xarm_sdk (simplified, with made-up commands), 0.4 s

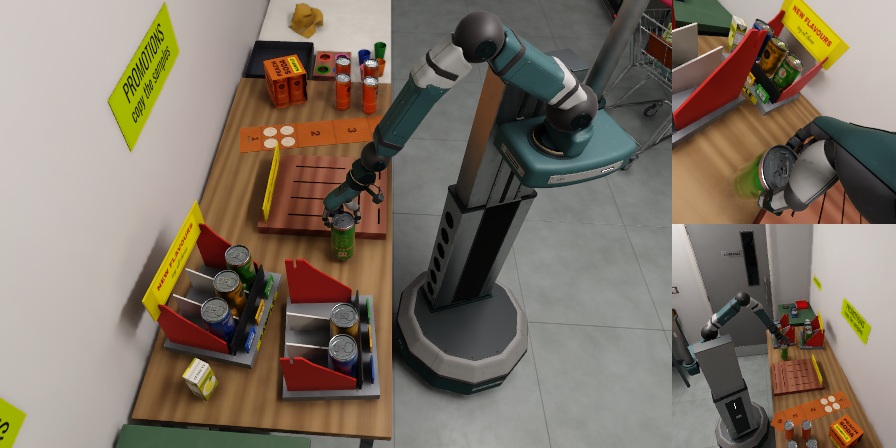R 4 -549 1055, 8 13 -99, -21 -97 -14, 41, tips 15 8 124, 15 85 126, 6 44 65. Base. Camera 815 -788 2110, -60 16 -78, 27 96 -1
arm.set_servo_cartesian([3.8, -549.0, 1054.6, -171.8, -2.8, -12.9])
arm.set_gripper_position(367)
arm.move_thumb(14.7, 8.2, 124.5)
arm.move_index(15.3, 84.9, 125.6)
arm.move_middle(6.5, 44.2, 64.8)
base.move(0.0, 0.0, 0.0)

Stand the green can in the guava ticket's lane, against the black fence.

arm.set_servo_cartesian([2.9, -556.9, 1144.9, -171.8, -2.9, -12.9])
arm.set_gripper_position(236)
arm.move_thumb(16.3, 33.7, 121.3)
arm.move_index(17.1, 60.1, 122.4)
arm.move_middle(6.5, 45.2, 62.9)
